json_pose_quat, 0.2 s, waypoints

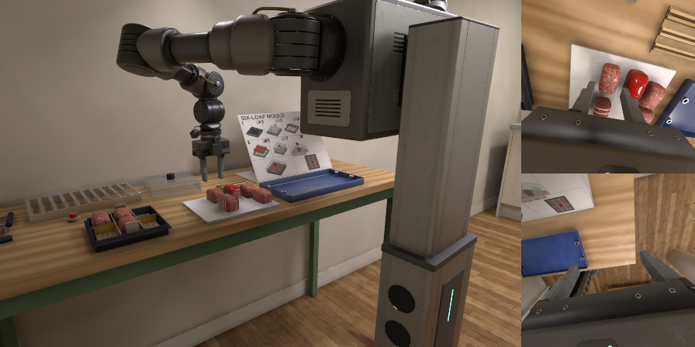R 427 -467 1163, 0 0 -100, 0 -100 0, 110. L 474 230 974, 1 0 -100, -6 -100 0, 46. Base. Camera -410 699 1237, 77 -58 -25, -60 -80 -2
{"right": {"position": [0.427, -0.467, 1.163], "rotation": [0.000, -1.000, 0.000, 0.000], "gripper": 0.110}, "left": {"position": [0.474, 0.230, 0.974], "rotation": [0.001, 1.000, -0.030, 0.003], "gripper": 0.046}, "base": [0.000, 0.000, 0.000]}

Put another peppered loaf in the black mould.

{"right": {"position": [0.428, -0.467, 1.163]}, "left": {"position": [0.471, 0.226, 0.973], "rotation": [0.002, 1.000, -0.030, 0.002]}}
